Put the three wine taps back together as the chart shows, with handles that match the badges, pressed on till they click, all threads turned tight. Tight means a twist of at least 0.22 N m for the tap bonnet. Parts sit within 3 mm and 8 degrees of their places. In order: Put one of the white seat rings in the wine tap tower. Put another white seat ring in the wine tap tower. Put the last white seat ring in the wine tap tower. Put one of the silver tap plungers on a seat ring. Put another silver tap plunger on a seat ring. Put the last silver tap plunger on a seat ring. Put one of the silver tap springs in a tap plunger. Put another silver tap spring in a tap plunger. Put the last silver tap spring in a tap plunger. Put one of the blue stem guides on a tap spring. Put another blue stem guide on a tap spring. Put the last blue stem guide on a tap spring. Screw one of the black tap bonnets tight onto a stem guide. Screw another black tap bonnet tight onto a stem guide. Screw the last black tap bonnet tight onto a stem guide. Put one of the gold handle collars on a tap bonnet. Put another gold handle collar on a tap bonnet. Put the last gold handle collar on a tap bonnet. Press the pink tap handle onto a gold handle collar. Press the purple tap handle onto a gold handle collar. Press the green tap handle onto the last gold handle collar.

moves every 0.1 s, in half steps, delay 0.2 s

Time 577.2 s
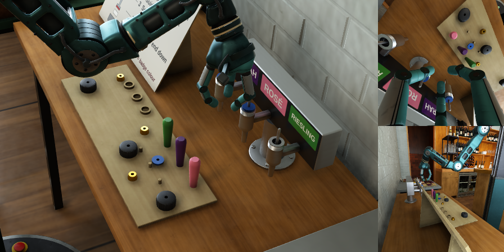C541 R522700503500600502431499572034t500475652i522513652m478512651e452672501

R401552501498534501500t500499500
R414570507499534503500
R428582510499534503500
R447594510498534501500
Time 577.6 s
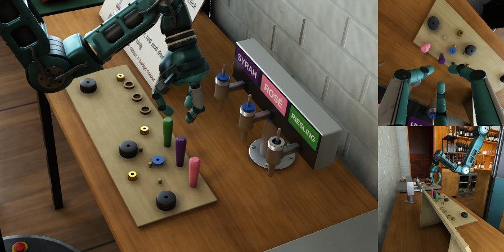C541 R501710503500600501451499587037t500473652i524514653m477513652e435679499

R467598507498532501500
R484582505500524500500
R495560503500514500500
R500532500500506500500
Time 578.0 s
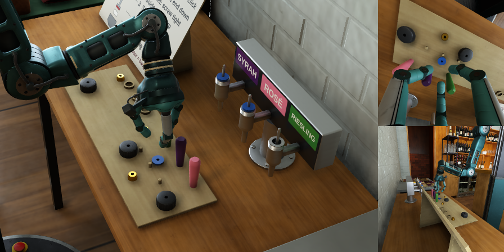C541 R493729505500600500472500596038t500473652i524514653m477513652e427681497

R500512500
R500502500
hold
hold
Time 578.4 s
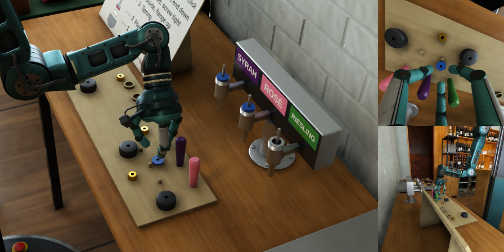C541 R493734505500600500474500597038t500473652i524514653m477513652e427681497

R501520502
R501542502
R500546500
R500538500
R500528500
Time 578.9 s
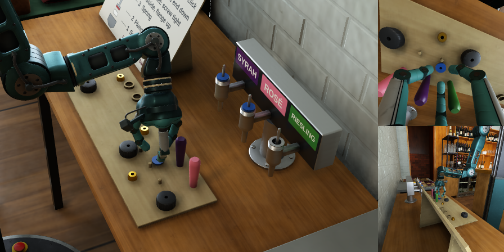C541 R493739505500600500474500597038t500473652i524514653m477513652e427681497

R500518500
R500508500
hold
hold
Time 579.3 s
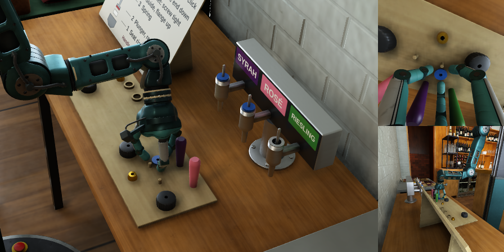C541 R493744505500600500474500597038t500473652i524514653m477513652e427681497

Rt500505500i496497500m504498500
hold
Rt500505500m504498500
R502504499t500505500i495497500m504498500
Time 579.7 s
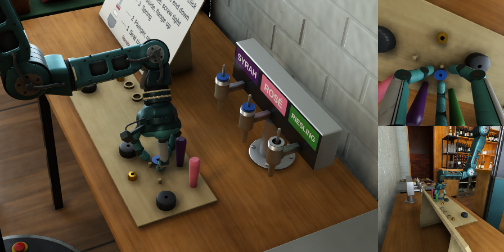C541 R493744505500600500474500597033t500476652i523513653m479512652e427681497

Rm504498500
Ri495497499
Ri497498499m501499500
Rt500505498i491495496m506497497
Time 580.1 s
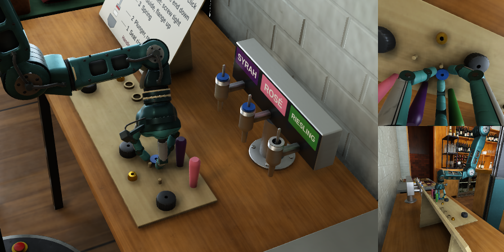C541 R492744505500600500474500597026t500481652i522513653m483510652e427681497

Rt500509496i486492494m511494495
Rt500510495i484491493m513493493
hold
hold
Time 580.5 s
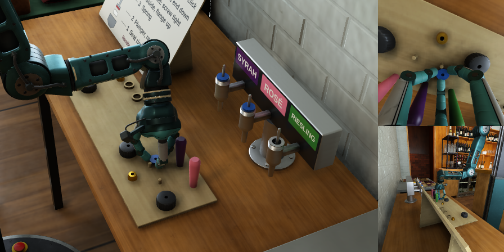C541 R493745505500600500474500597021t500484651i520512652m486508651e427681497

R502474499t500508497m510494495
R503442498
R510412496500494500500
R517396494500486500500
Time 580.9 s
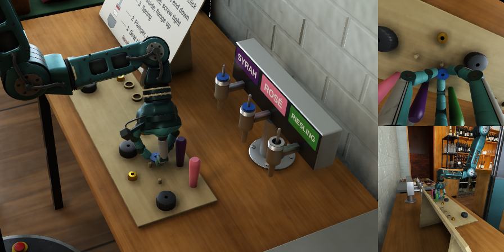C541 R493739505500600500474500597021t500484651i520511652m486508651e427681497

R533392488500476500500
R546398483500470500500
R560406476500468500500
R573416473500468500500
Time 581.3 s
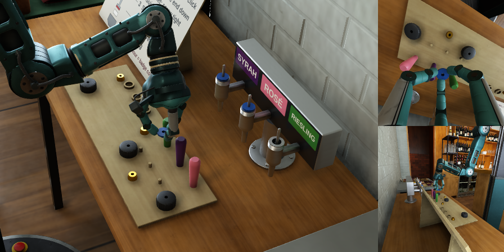C541 R499717502500600500460500592021t500484652i520511652m486508651e433680498

R582426469498468501500
R586434467498468501500
R592440465500468500500
R595446463500468500500
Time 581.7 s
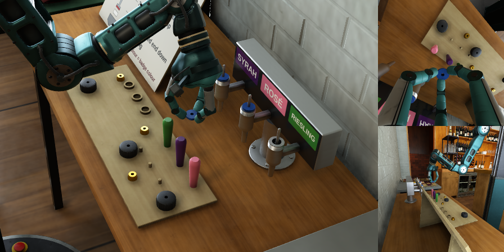C541 R516701496500600500439500580021t500484652i520511652m486508651e448674498

R597454462500468500500
R599462463501470497500
R604472462501476497500
R598484464501482497500
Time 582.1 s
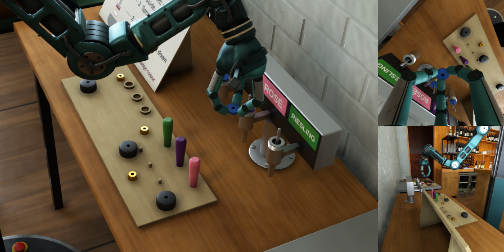C541 R536690488499600500423499563021t500484652i520511652m486508651e465663495

R571506474
R542524485
R517524494
R504512500
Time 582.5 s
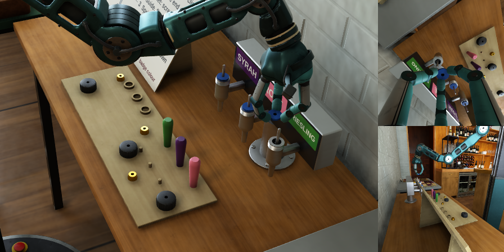C541 R552691482499600500418499557021t500484652i520511652m486508651e475654491

R498506501
R498502501500500500500
hold
hold
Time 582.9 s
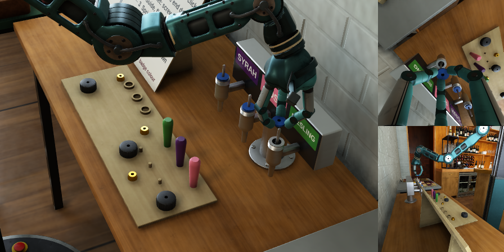C541 R553692481500600500418500557021t500484652i520511652m486508651e475654491

R504510502
R507518503
R505520504
R503516501
R500510500
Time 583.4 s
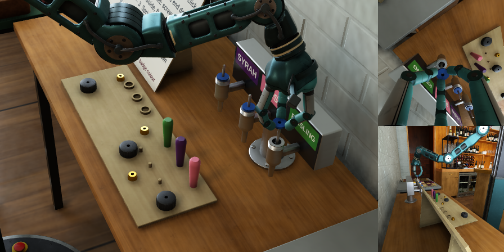C541 R554695482500600500418500557021t500484652i520511652m486508651e475653491

hold
hold
hold
R500516500497500499500
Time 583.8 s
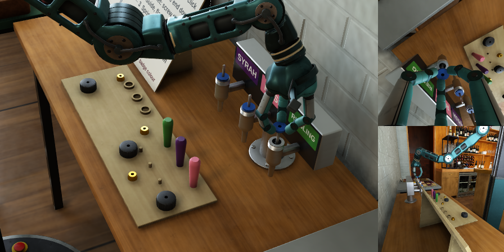C541 R554696482500600500418500557021t500484652i520511652m486508651e475654491

R497532499496500500500
R497536499
R500528500
R500520500
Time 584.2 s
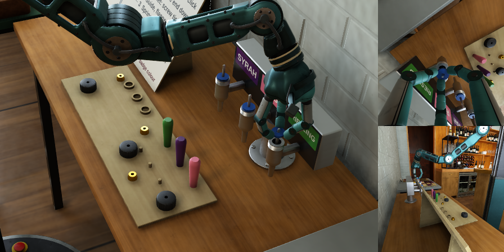C541 R553702482499600498418501557021t500484652i520511652m486508651e474655492

R500514500
R500508500
hold
hold
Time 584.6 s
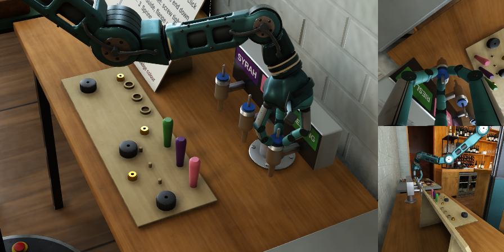C541 R554705482500600498418501557021t500484652i520511652m486508651e474655492

R500500500t500507497i489493495m508496497
Rt500502499i496498499m503499499
Rt500499500i501500500m499500500
R499496498t500499500i501501500
R489476498t500498500i501501500m499501500
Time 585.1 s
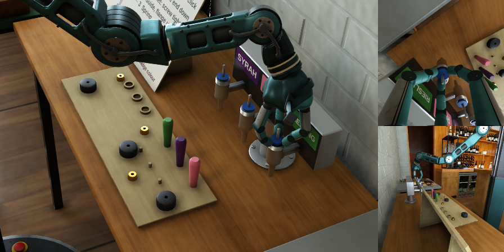C541 R554705482500600498418501557022t500483652i520512653m485509652e474655492

R473458496t500498500i502501500m498501500
R441456497t500493500i505503500m494503500
R412462499t500487500i509505499m489506500
R395478510501498502500t500486500i510506499m488507500
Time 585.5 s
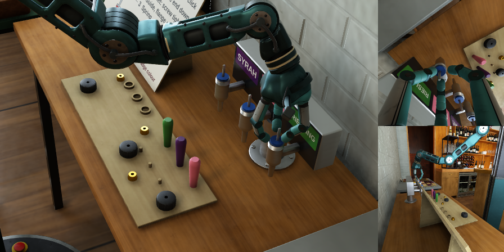C541 R550699481500600498418501557027t500480652i522513653m483510652e470659491

R390492521i506503500m490506501
R392506531i502501500
R395514536
R400522540501500502500
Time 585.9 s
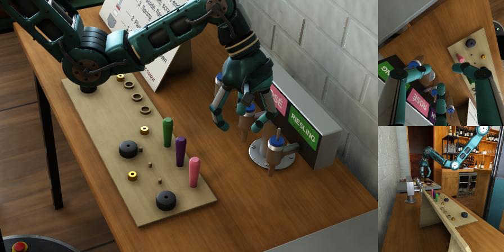C541 R528695484501600499417501556053t500466652i531518652m471517652e454671493

R401526542
R403532545501498502500
R405538549
R409544551
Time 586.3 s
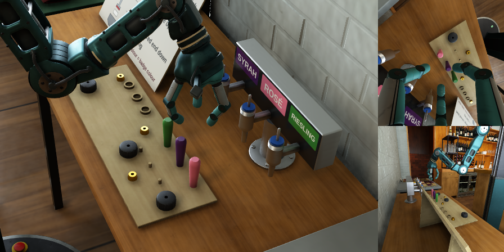C541 R507699493501600499417501556054t500465652i531518652m470518653e435679495

R415548552
R421556551
R427564549
R439576542503498501500
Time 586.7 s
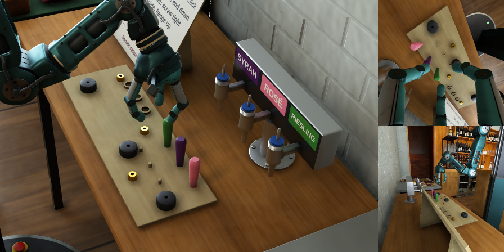C541 R488709504500600499417501556054t500465652i531518652m470518653e417683493

R454584532
R474574519
R489556509
R499534503
